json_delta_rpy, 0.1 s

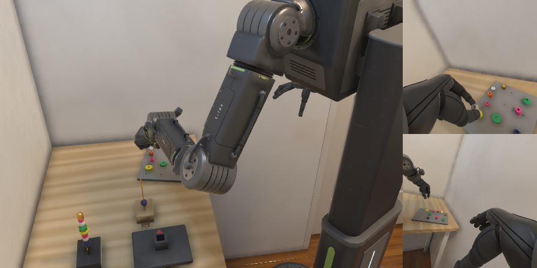R 280 -142 206, 19 48 -86, 91 25 34, 81, tips 13 -10 103, 18 89 104, 3 90 105, -11 90 102, -24 88 86. L 466 254 124, 15 -37 -92, -93 -36 0, 3, tips 13 -27 105, 14 -49 106, 5 -37 57, -8 -35 51, -18 -34 46. Base. Camera -451 785 882, 65 -51 -57, -62 -78 -1

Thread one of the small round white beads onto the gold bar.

{"left": {"position": {"x": -14.1, "y": 16.1, "z": 5.9}, "rotation": {"roll": 0.0, "pitch": 0.0, "yaw": -1.1}, "grip": 0.00, "index": {"index_x": -0.9, "index_y": 0.4, "index_z": 0.8}}}
